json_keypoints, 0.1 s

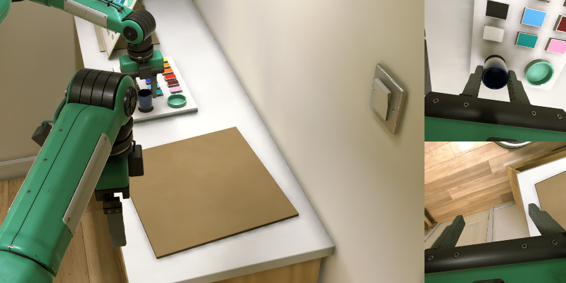R 438 -244 328, 0 0 -100, 0 100 0, 110. L 484 470 64, 0 1 -100, 98 18 0, 41. Camera 505 -909 974, 9 78 -62, 99 -13 -1
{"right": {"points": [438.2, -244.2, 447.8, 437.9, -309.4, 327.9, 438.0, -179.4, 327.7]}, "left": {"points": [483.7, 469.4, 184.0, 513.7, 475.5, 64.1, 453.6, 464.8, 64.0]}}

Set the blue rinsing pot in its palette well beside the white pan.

{"right": {"points": [438.1, -244.3, 447.9, 437.9, -309.4, 327.9, 437.9, -179.4, 327.8]}, "left": {"points": [483.8, 469.4, 182.3, 509.9, 474.7, 62.3, 457.7, 465.4, 62.2]}}
